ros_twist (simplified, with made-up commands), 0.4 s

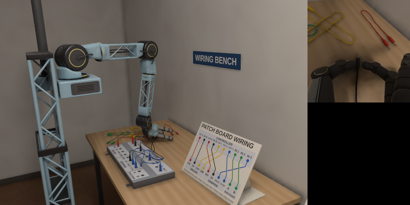R 635 289 17, 52 52 -68, 79 -60 14, 16, tips 0 -21 158, 30 123 158, 0 18 160, -30 125 157. Base. Camera -149 -1488 765, 39 89 -24, 91 -41 -5

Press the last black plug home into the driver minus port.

twist: {linear: {x: -0.001, y: 0.000, z: -0.025}, angular: {x: 0.00, y: 0.00, z: 0.00}}
gripper: {position: 0.016}
thumb: {thumb_x: 0.000, thumb_y: 0.000, thumb_z: 0.000}
index: {index_x: 0.000, index_y: 0.000, index_z: 0.000}
middle: {middle_x: 0.000, middle_y: 0.000, middle_z: 0.000}
ring: {ring_x: 0.000, ring_y: 0.000, ring_z: 0.000}
cmd_vel: {linear: {x: 0.000, y: 0.000}, angular: {z: 0.000}}
